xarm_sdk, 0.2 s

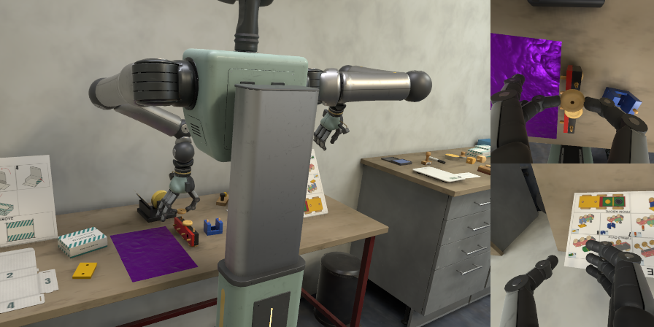R 322 -588 331, 36 -19 -91, 0 98 -20, 44, tips 0 -32 145, 23 30 146, 0 30 146, -23 29 146. L 372 42 85, 0 2 -100, 4 -100 -2, 31, tips 0 26 128, 23 -79 145, 0 -23 130, -23 -78 145. Base. Camera -857 526 669, 82 -50 -28, -50 -86 7
right.set_servo_cartesian([322.0, -588.4, 330.9, -167.3, 20.9, -175.6])
right.set_gripper_position(295)
right.move_thumb(0.0, -31.9, 144.7)
right.move_index(23.0, 29.5, 146.2)
right.move_middle(0.0, 29.5, 146.3)
right.move_ring(-23.0, 29.4, 145.9)
left.set_servo_cartesian([371.8, 41.6, 85.4, -179.1, 0.0, 2.0])
left.set_gripper_position(210)
left.move_thumb(0.0, 25.5, 128.4)
left.move_index(23.0, -79.2, 144.9)
left.move_middle(0.0, -23.4, 130.0)
left.move_ring(-23.0, -78.1, 144.6)
base.move(0.0, 0.0, 0.0)

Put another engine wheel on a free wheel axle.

right.set_servo_cartesian([322.0, -588.5, 330.9, -167.3, 20.9, -175.6])
right.set_gripper_position(294)
right.move_thumb(0.0, -31.3, 144.6)
right.move_index(23.0, 29.3, 146.1)
right.move_middle(0.0, 28.8, 146.2)
right.move_ring(-23.0, 29.1, 145.9)
left.set_servo_cartesian([371.1, 40.8, 82.8, -179.2, 0.0, 2.0])
left.set_gripper_position(112)
left.move_thumb(0.0, 17.9, 125.5)
left.move_index(23.0, -79.0, 145.0)
left.move_middle(0.0, -11.6, 125.1)
left.move_ring(-23.0, -77.7, 144.8)
base.move(0.1, 0.0, 0.0)
